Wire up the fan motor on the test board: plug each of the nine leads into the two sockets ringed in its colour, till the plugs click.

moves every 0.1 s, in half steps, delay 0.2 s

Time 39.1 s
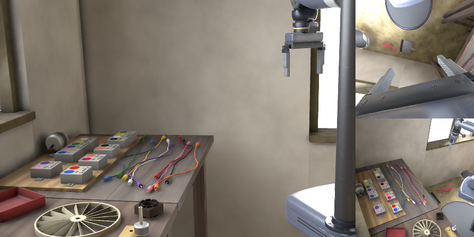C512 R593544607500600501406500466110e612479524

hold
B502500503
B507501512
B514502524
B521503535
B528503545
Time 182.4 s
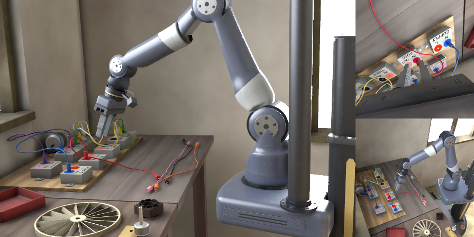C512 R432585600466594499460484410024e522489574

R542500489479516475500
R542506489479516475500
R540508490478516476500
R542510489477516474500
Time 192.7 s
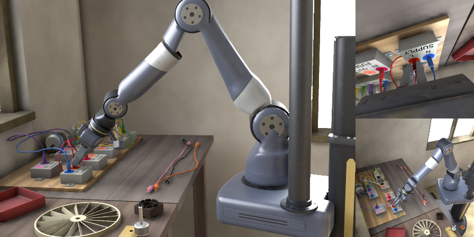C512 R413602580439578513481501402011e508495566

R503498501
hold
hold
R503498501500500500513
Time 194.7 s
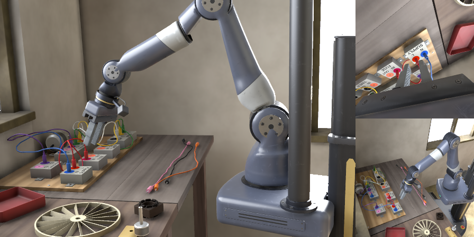C512 R428585576460592501457482412024e523487566

R544500492475520479500
R544504490476520481500
R545506491474522482500
R545506491474522482500
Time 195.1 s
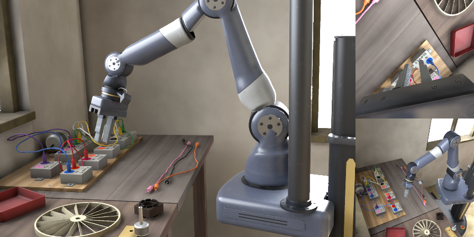C512 R437584574473596488441474424024e525486567

R544508492476520481500
R544510492475520479500
R542512493473520480500
R542512493474520482500
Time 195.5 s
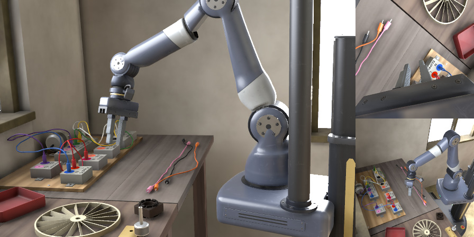C512 R447586572484595474425471440024e526486569

R541512491476520481500
R541512491475520479500
R541514491476520481500
R540516494474520482500
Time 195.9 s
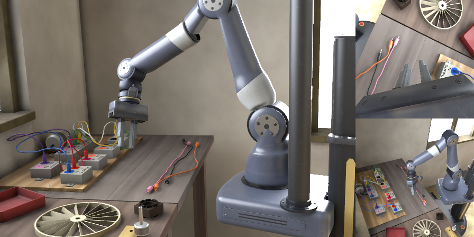C512 R456589571492590458413473458024e525487572

R539516492474520482500
R537520493475520479500
R535522493476520481500
R533526494474522482500
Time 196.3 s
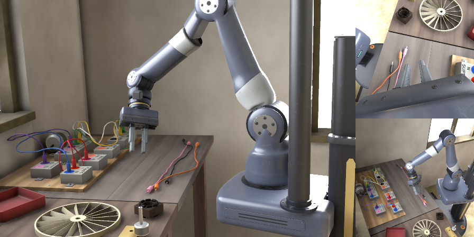C512 R464592569497581442405480477024e523488577

R531528494474520482500
R528532496477518483500
R523532497482514484500
R521528497487510489500
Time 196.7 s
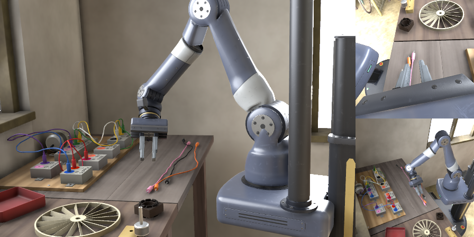C512 R471598568497569428400492496024e519492584

R514520497493506495500
R509510500
R504504500
hold
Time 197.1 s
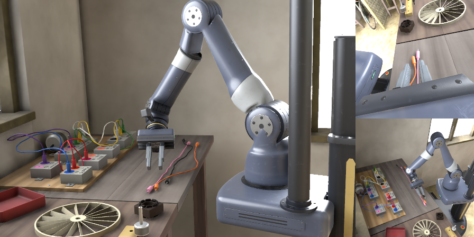C512 R475605567496561421400500505024e515497590

hold
hold
R502504492500500500497
R505510484
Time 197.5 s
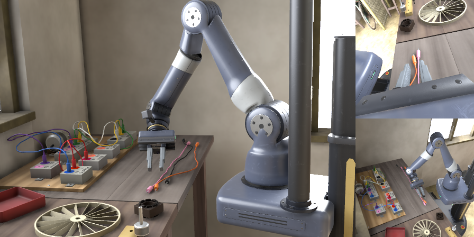C512 R476605567496561421400500504024e515497590

R504516473
R504522466500502500500
R504524466
R502524474
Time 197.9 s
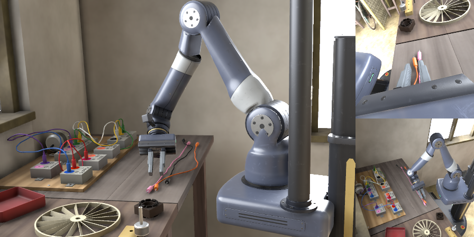C512 R476609562496561421400500505021e512498588

R501520486
R502516495
R502512499
R502508499
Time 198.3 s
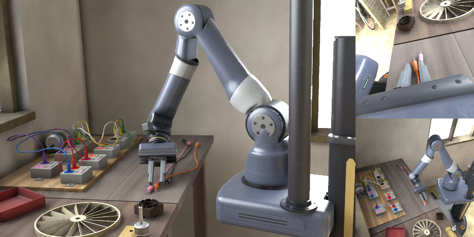C512 R476613558496561421400500505021e509499588

hold
hold
hold
R500504500502500499479
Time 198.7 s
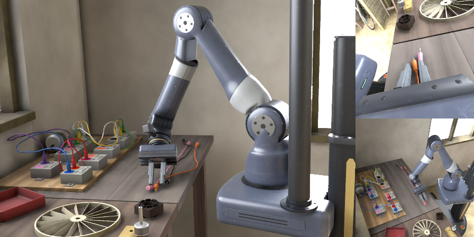C512 R476614558496561421400500505021e508500588

hold
hold
R506504499
hold
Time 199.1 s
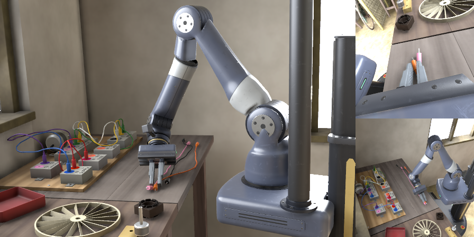C512 R476614558495561421400500506011e508500588

hold
R506496499
R504486500503498501500
R501466502507494505500
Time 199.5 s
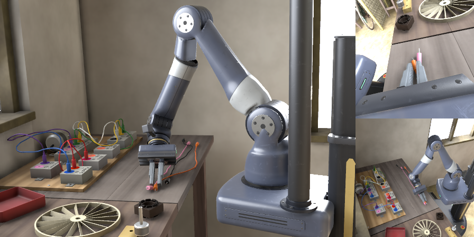C512 R476614558495561421400500506011e509500588

R497450504512488509500
R495440507519484515500
R491436512521482518500
R487434514522480520500
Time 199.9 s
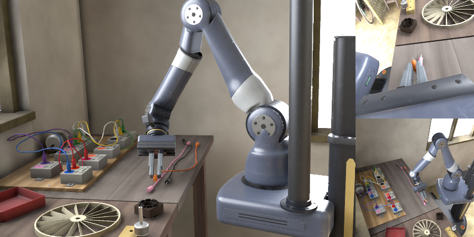C512 R476606558497567426400494499011e514495584

R485438515524480519500
R479440520524480519500
R473446526522480520500
R468456533523480522500
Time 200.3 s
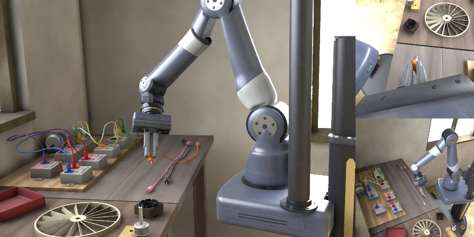C512 R472592561496579438403481482011e528486574

R464462538525480521500
R458470541524480519500
R456476544524482519500
R453480548525482521500
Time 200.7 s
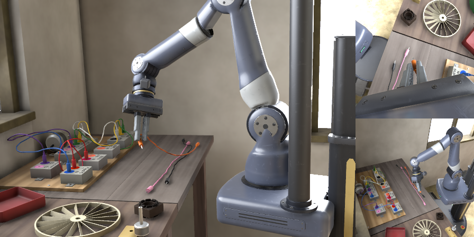C512 R465582569492588452411472464011e534483570

R455484547523480522500
R453488548522480520500
R452492549524480519500
R451494547525480521500
